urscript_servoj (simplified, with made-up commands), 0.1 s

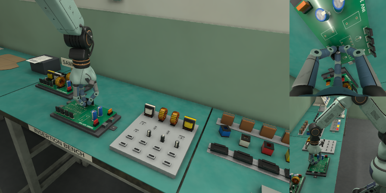R joints -17 27 99 -5 44 -101, 464 144 33, 0 -1 -100, -52 85 0, 8, tips 0 -11 146, 10 6 146, -11 7 146. Torso joints 204. Base. Camera -18 -348 432, 79 38 -48, 47 -88 6
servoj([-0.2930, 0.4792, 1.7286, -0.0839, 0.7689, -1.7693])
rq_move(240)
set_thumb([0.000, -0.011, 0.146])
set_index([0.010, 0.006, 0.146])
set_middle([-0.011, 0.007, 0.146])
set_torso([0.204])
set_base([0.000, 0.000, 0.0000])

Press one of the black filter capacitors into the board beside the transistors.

servoj([-0.2924, 0.4929, 1.7287, -0.0851, 0.7559, -1.7681])
rq_move(255)
set_thumb([0.000, 0.002, 0.138])
set_index([-0.007, -0.004, 0.135])
set_middle([0.005, -0.003, 0.135])
